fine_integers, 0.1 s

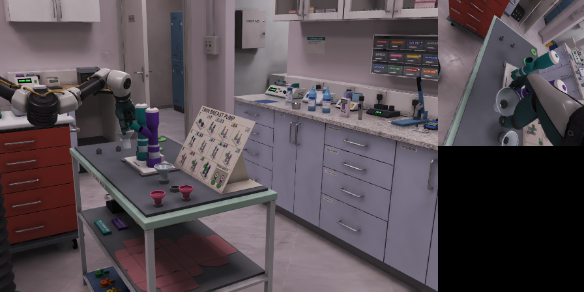R 443 -499 216, -5 -16 -99, 77 63 -14, 69, tips 15 7 124, 24 91 126, 6 91 125, -10 43 56, -22 41 51. Base. Camera -872 -1688 613, 84 48 -26, 49 -87 0
44305,-49934,21551,13217,28119,-2574,6864,1529,724,12422,2362,9065,12595,611,9112,12528,-1007,4251,5588,-2181,4121,5083,0,0,0

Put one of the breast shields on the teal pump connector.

46819,-45178,23011,11700,27237,-2451,5365,1565,2614,12252,2271,8208,12644,630,8044,12414,-1020,4278,5579,-2139,4122,5073,-2,1,-2
